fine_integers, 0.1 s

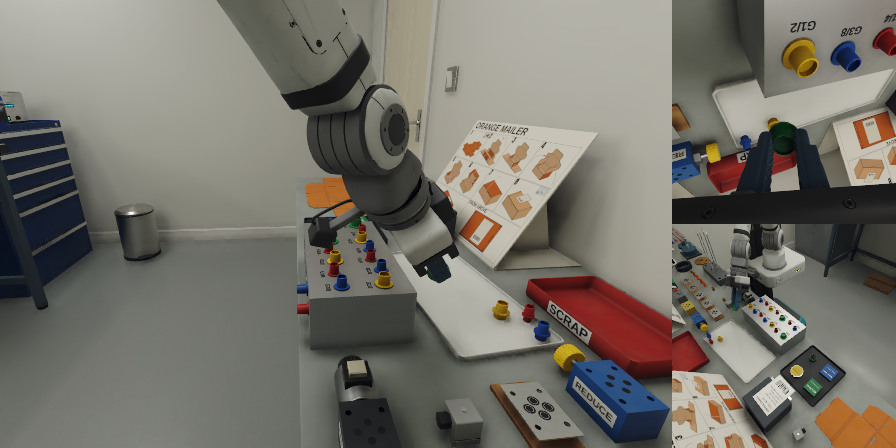R 351 -454 917, 35 -54 -77, 94 15 32, 18. Base. Camera -21 -276 1114, 93 -12 -34, -13 -99 1
35082,-45439,91698,16939,17784,-2141,1831,0,0,0

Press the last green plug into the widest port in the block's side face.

34243,-44750,91756,16701,17530,-2368,46,2,-1,0
